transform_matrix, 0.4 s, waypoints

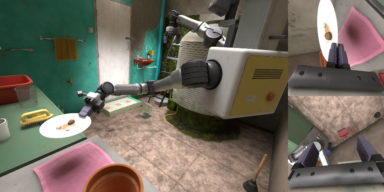R 593 72 520, 0 0 -100, 0 -100 0, 94. L 156 690 176, -68 59 -44, 34 -28 -90, 3. Base. Camera -454 614 497, 89 -30 -35, -29 -95 7
right matrix: 1.000 0.000 0.001 0.593 0.000 -1.000 0.000 0.072 0.001 0.000 -1.000 0.520; gripper: 0.094
left matrix: 0.650 0.339 -0.680 0.156 0.760 -0.278 0.588 0.690 0.011 -0.899 -0.438 0.176; gripper: 0.003
base: 0.000 0.000 0.000

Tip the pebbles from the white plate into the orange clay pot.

right matrix: 1.000 0.000 0.001 0.593 0.000 -1.000 0.001 0.072 0.001 -0.001 -1.000 0.520
left matrix: 0.409 0.395 -0.823 0.093 0.913 -0.167 0.373 0.630 0.010 -0.903 -0.429 0.186; gripper: 0.000
